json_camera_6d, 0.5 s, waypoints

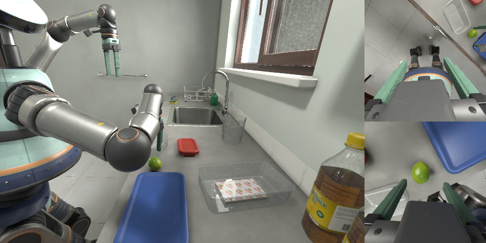R -121 119 655, -9 94 32, -57 21 -79, 80. L -306 -213 748, -3 95 33, 71 25 -66, 80. Camera 404, 3 -94 -33
{"right": {"position": [-0.121, 0.119, 0.655], "rotation": [0.814, 0.253, -0.523, -0.574, 0.213, -0.791], "gripper": 0.080}, "left": {"position": [-0.306, -0.213, 0.748], "rotation": [0.707, -0.210, 0.675, 0.706, 0.251, -0.662], "gripper": 0.080}}

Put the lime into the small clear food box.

{"right": {"position": [-0.114, 0.126, 0.655], "rotation": [0.818, 0.219, -0.531, -0.572, 0.229, -0.787], "gripper": 0.080}, "left": {"position": [-0.306, -0.213, 0.748], "rotation": [0.707, -0.210, 0.675, 0.706, 0.251, -0.662], "gripper": 0.080}}
